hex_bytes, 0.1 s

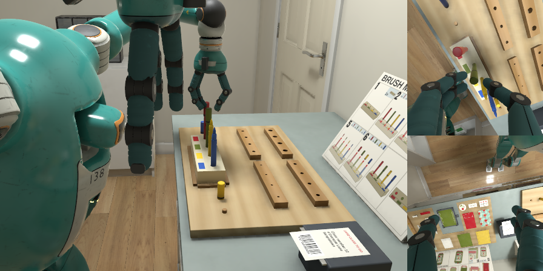R -44 120 336, 0 100 0, 4 0 100, 126, tips 0 -75 146, 12 74 147, -12 74 147. L 21 304 985, 0 100 0, 91 0 -42, 27, tips 0 23 146, 12 -22 147, -12 -21 146. Base. Camera 493, 1 37 93, 100 -1 0

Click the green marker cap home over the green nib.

8008008008008008000008008008008008008008008008008007BD7DA800800800C37800800800800800800800800800800800800
